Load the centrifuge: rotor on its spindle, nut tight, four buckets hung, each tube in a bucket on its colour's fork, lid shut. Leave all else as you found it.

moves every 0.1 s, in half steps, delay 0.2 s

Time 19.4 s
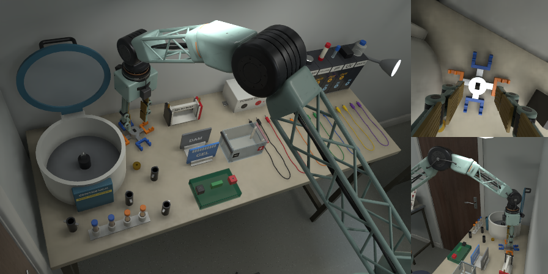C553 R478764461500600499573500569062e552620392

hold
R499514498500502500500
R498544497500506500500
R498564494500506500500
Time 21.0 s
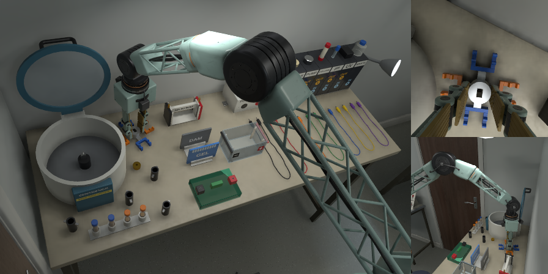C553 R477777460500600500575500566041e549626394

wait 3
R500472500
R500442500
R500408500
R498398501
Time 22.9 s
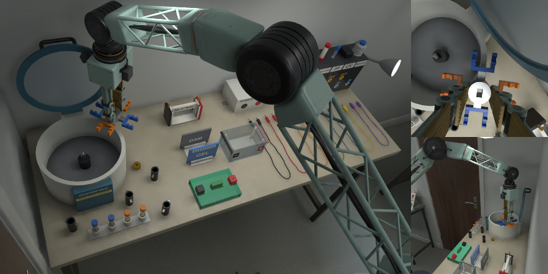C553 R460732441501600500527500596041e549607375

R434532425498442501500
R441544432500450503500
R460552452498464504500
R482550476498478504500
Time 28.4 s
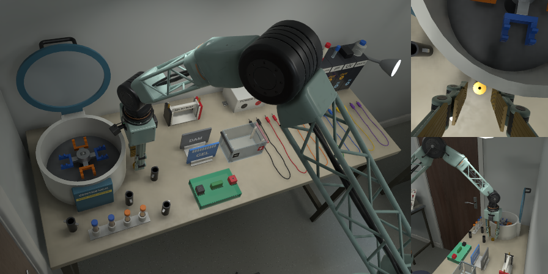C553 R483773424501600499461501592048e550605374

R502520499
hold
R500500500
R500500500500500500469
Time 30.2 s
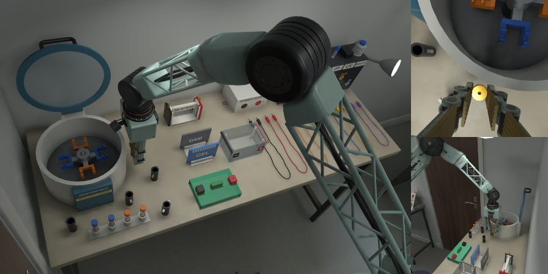C553 R483764424500600500461500592026e554600372

R478408497499454498500
R452436494499432498500
R434464491499416498500
R423490489500410500500
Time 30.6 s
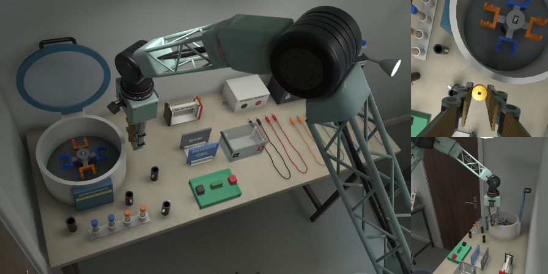C553 R481742424500600500447500585026e560591366

R427502488500412500500
R430506489500412503500
R432508487500412503500
R431510490500412503500
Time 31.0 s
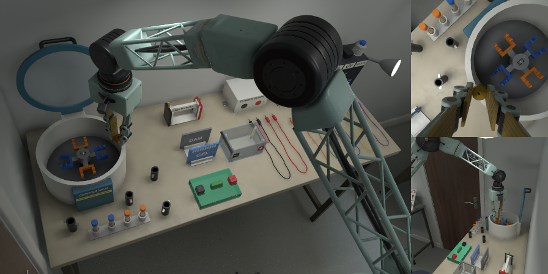C553 R467737422502600499407502538026e552596365

R431514490500414503500
R427524488500414503500
R425534488501412504500
R440544491501426504500
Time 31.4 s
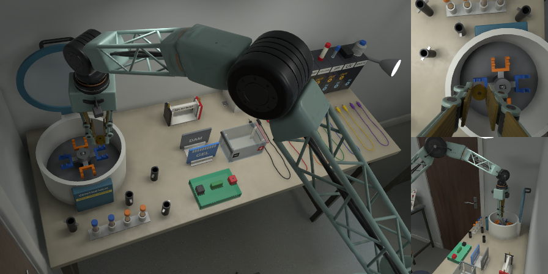C553 R452739419502600499403502474026e543606365

R464552493500450503500
R485540497501474504500
R496518501501490504500
hold
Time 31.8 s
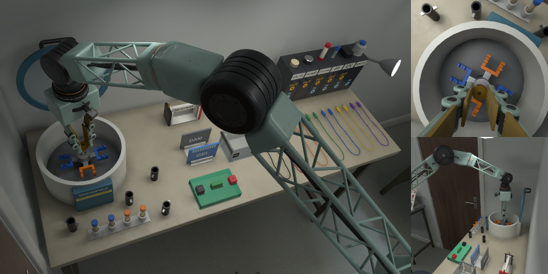C553 R440747417502600500430501429026e534617365

hold
hold
hold
R499506498
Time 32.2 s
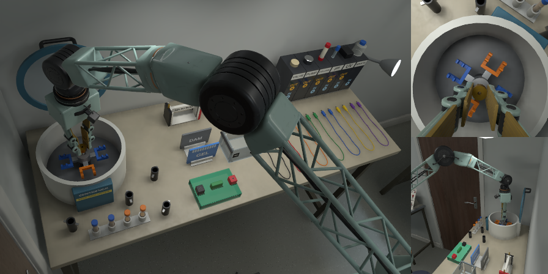C553 R440749417500600500433500426026e534617365

R499512496
R500514497
R500512500
R498510501
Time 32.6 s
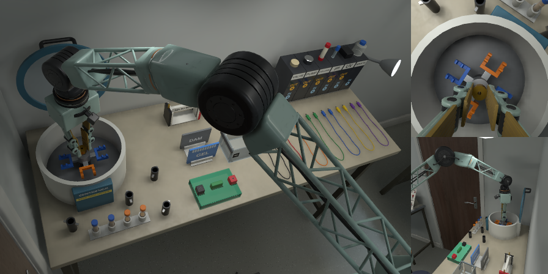C553 R440751417500600500433500426026e534618365

R500510500
hold
R500502500
hold
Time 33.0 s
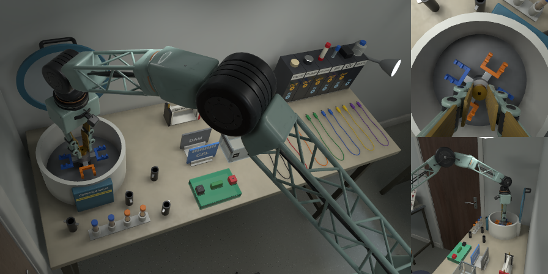C553 R440753417500600500433500426026e533619365

hold
R500502500498534501500
R500504500498570501500
R500504500500586500500
R499502498500584500500
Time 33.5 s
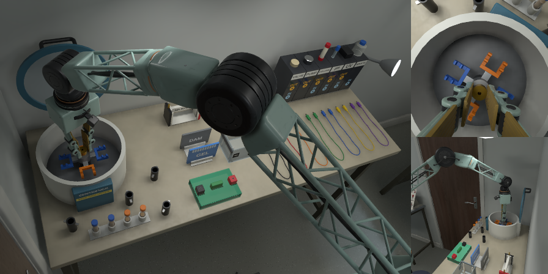C553 R440753417500600500427500432026e533619365

R499502498500584500500
R500502500500584500500
R500502500500584500500
R500502500500584500500
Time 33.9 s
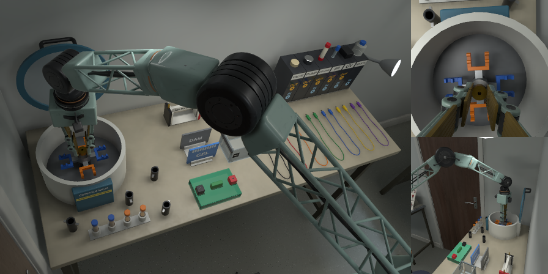C553 R440753417500600500401500488026e533619365

R499502498500586500500
R499502498500584500500
R499502498500584500500
R500502500500584500500
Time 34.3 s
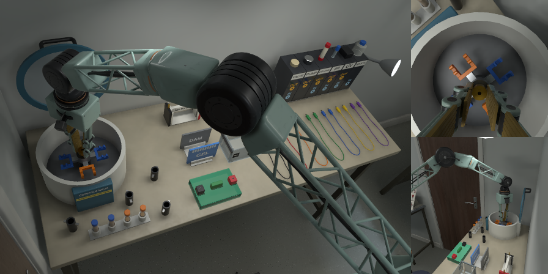C553 R440753417500600500412500548026e533619365

R500502500500584500500
R499502498500584500500
R500502497500584500500
R500502497500584500500
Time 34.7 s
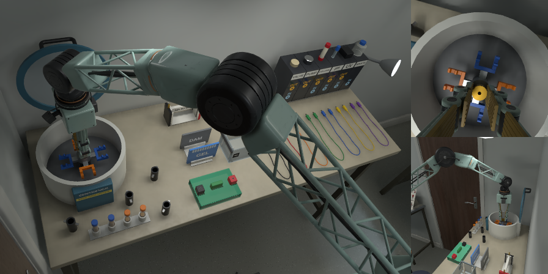C553 R440753417500600500456500590026e533619365

R499502498500584500500
R499502498500584500500
R499502498500584500500
R499502498500584500500
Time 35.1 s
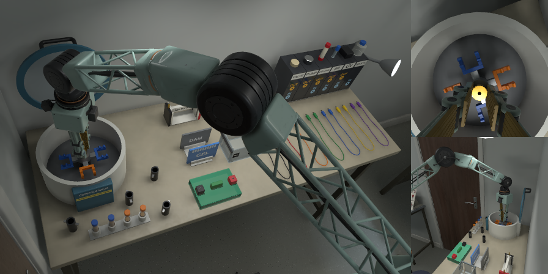C553 R440753417500600500517500599026e533619365

R499502498500584500500
R499502498500584500500
R499502498500584500500
R499502498500584500500
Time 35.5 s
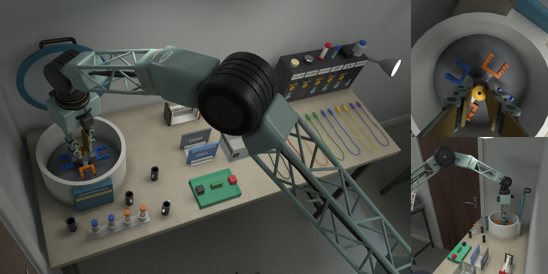C553 R440753417500600500571500571026e533619365

R499502498499586498500
R499502498499584498500
R499502498500584500500
R499502498500584500500
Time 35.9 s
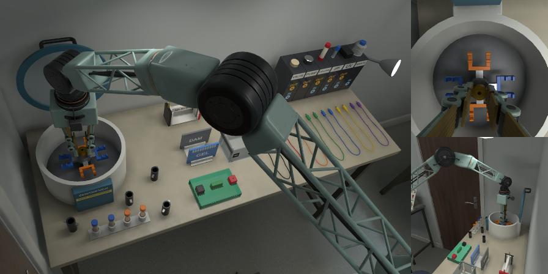C553 R440753417500600500599500516026e533619365

R499502498500584500500
R499502498500584500500
R499502498500584500500
R499500498500584500500
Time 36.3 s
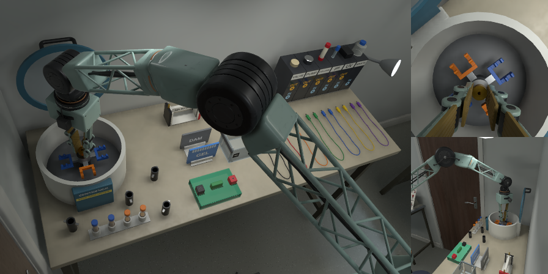C553 R440753417500600500590500455026e533619365

R499500498500584500500
R500498500500584500500
R500498500500586500500
R500498500500584500500
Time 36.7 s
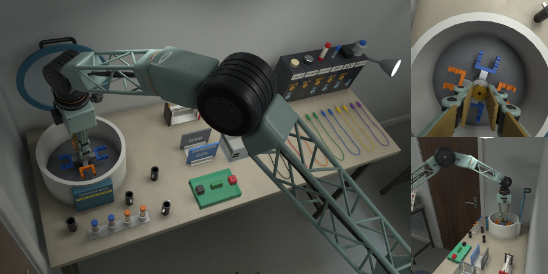C553 R440753417500600500547500412026e533619365

R499496498500584500500
R499496498500574500500
R499496498500544500500
hold
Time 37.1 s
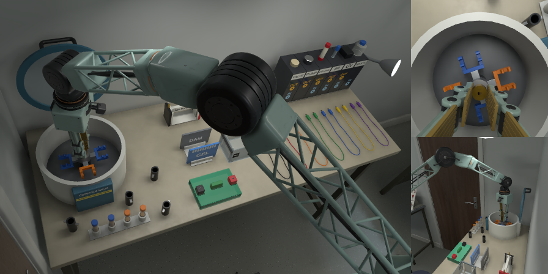C553 R440753417500600500487500401026e533619365

hold
R500496500500498500511
hold
hold
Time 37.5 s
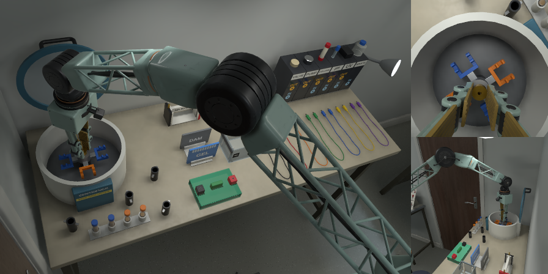C553 R440753417500600500467500405026e533619365

R500498500500500500500
hold
R500500500500476500500
R500502500500442500500
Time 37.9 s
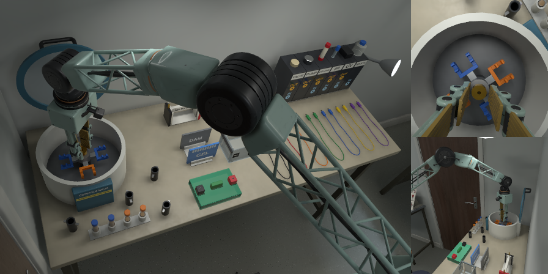C553 R439752417500600500468500405038e533619365

R500502500500420500500
R500500500500416500500
R500500500500416500500
R500500500500416500500
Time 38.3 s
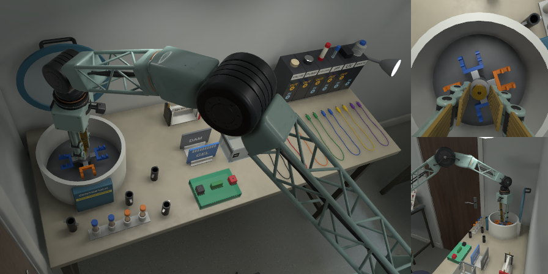C553 R440753417500600500502500400038e533619365

R500502500498416501500
R500500500498416501500
R501500502500416500500
R500500500500416500500
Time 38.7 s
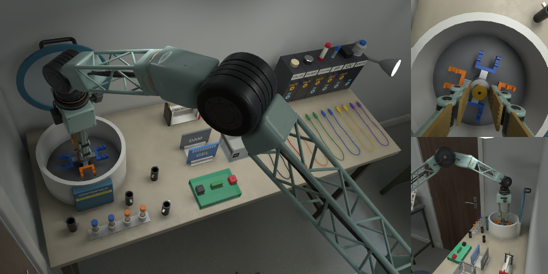C553 R439753417500600500560500420038e533619365

R500500500500416500500
R500502500500416500500
R500500500500416500500
R500500500500416500500
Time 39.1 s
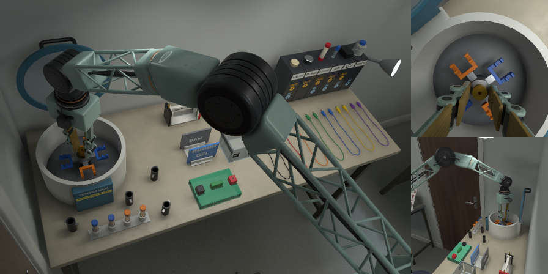C553 R440753417500600500595500470038e533619365

R500500500500416500500
R500500500500416500500
R500500500500416500500
R500500500500416500500
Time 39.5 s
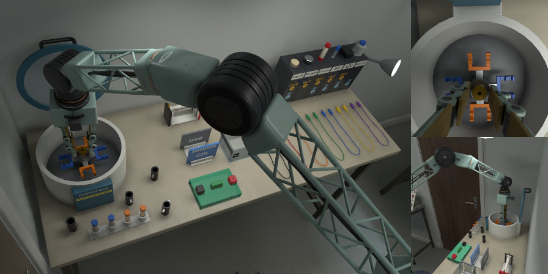C553 R440753417500600500595500531038e533619365

R500500500500416500500
R500500500500416500500
R500500500500416500500
R500500500500416500500
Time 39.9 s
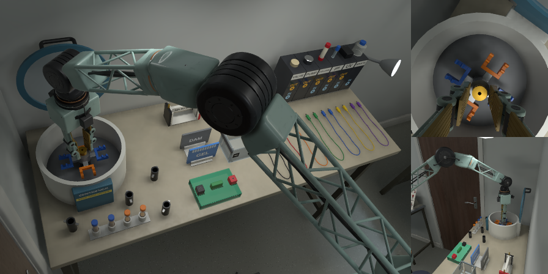C553 R440753417500600500560500580038e533619365

R500500500500416500500
R500500500500416500500
R500500500500416500500
R500500500500418500500
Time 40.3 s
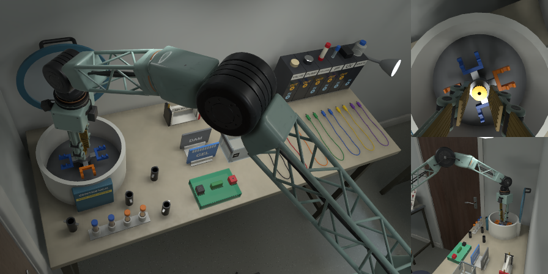C553 R440753417500600500502500600038e533619365

R500500500500418500500
R500500500500416500500
R500500500500416500500
R500500500498416501500
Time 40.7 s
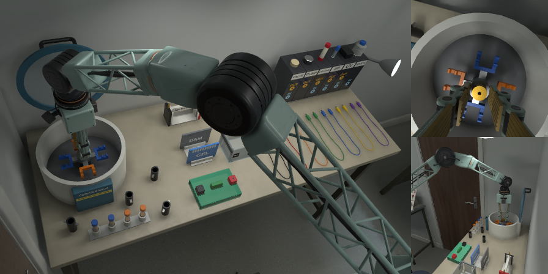C553 R440753417500600500444500583038e533619365

R500500500498416501500
R501500502500418500480
R500500500500444500500
R500500500500476500500
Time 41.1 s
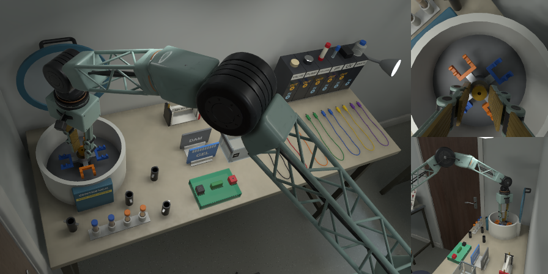C553 R440753417500600499406500534038e533619365

hold
hold
hold
R500500500500504500500
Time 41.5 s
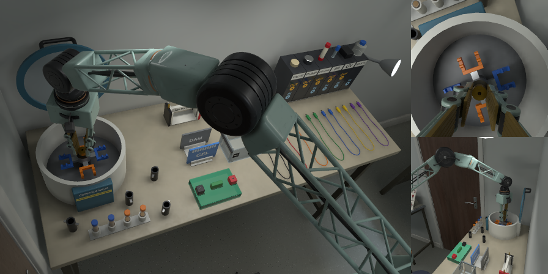C553 R440753417500600500400500509026e533619365

R500500500500530500500
R500500500500560500500
R500500500500580500500
R500500500500584500500
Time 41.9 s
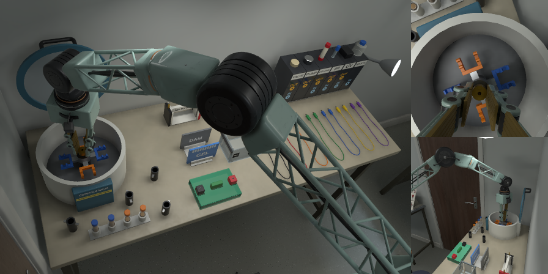C553 R440753417500600500402500518026e533619365

R500500500500584500500
R500500500500584500500
R500500500500584500500
R500500500499584498500
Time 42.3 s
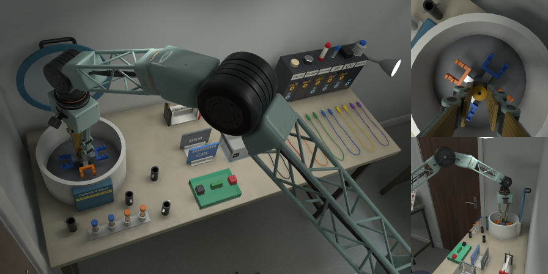C553 R440753417500600500429500570026e533619365

R500500500499584498500
R500500500502584499500
R500500500500584500500
R500500500500584500500
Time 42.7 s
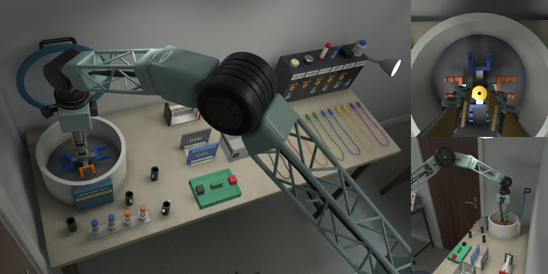C553 R440753417500600500483500599026e533619365

R500500500500584500500
R500500500500584500500
R500500500500584500500
R500500500500584500500
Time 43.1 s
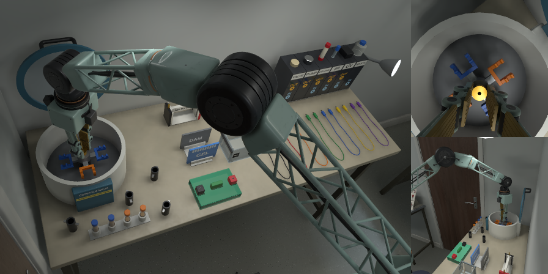C553 R440753417500600500543500590026e533619365

R500500500500584500500
R500500500500584500500
R500500500499582498500
R500500500500582500500
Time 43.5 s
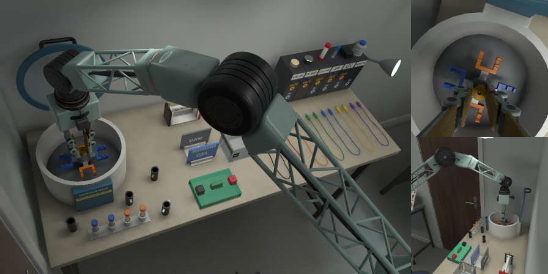C553 R440753417500600500588500548026e533619365

R500500500500584500500
R500500500500584500500
R500500500499584498500
R500500500500584500500
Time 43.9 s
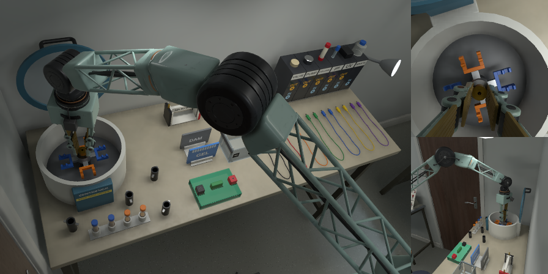C553 R440753417500600500599500489026e533619365

R500500500500584500500
R500500500500584500500
R500500500500584500500
R500500500500584500500
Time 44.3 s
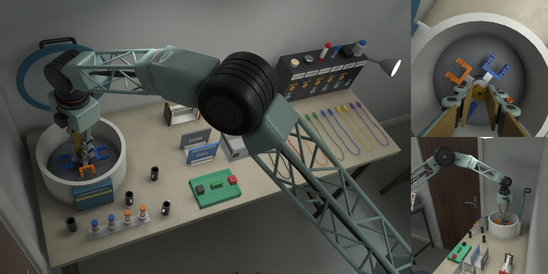C553 R440753417500600500575500433026e533619365

R500500500499584498500
R500500500499584498500
R500500500500584500500
R500500500500580500500
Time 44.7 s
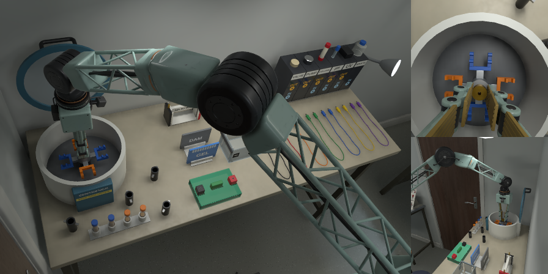C553 R440753417500600500522500402026e533619365

R500500500500554500500
hold
hold
hold
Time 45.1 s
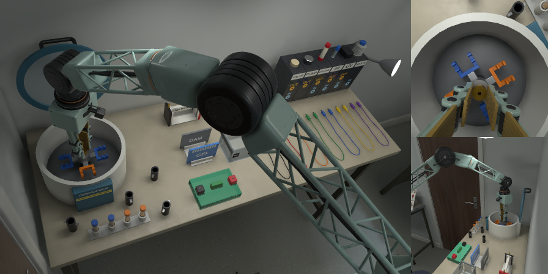C553 R440753417500600500469500405026e533619365

R500500500500500500510
hold
hold
hold
